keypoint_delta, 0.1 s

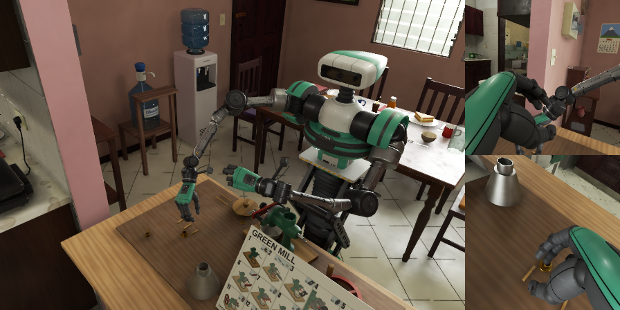R -123 934 1040, 29 95 -11, -46 4 -89, 33, tips 15 23 125, 24 71 126, 6 71 125, -10 40 66, -22 39 60. L 31 704 1017, -38 52 77, 85 52 7, 30, tips 15 -24 125, 23 -69 126, 6 -70 126, -10 -40 66, -21 -39 60. Base. Camera 1026, 2 52 85, 100 -4 0

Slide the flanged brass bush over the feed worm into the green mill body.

R490502488462510511474507516t500500500i500500500m500500500r500500500l501500500 L500500500496498500504502501t500500500i500500500m500500500l500500500 B500500500
